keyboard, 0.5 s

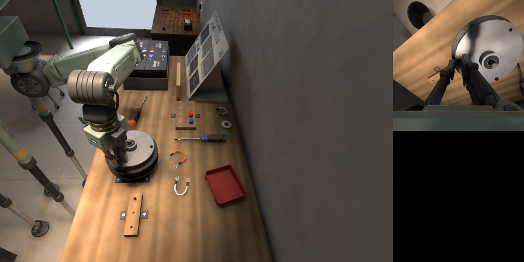R -193 516 359, 0 100 0, 48 0 88, 14. Camera 636, 5 73 68, 100 -7 0

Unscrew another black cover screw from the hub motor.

> a3 s3 e39
